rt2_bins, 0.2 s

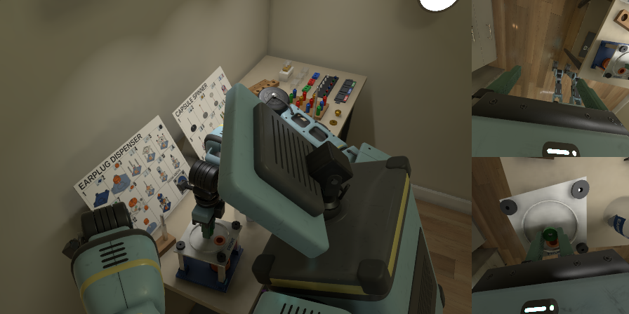R 426 -66 165, 1 1 -100, 11 -99 -1, 27. L 398 291 356, 0 -1 -100, 0 -100 1, 110. Base. Camera 41 583 1048, 33 -70 -63, -91 -43 1

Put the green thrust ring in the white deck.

0 128 128 126 126 127 128 215 128 128 128 128 128 128 0 128 128 128
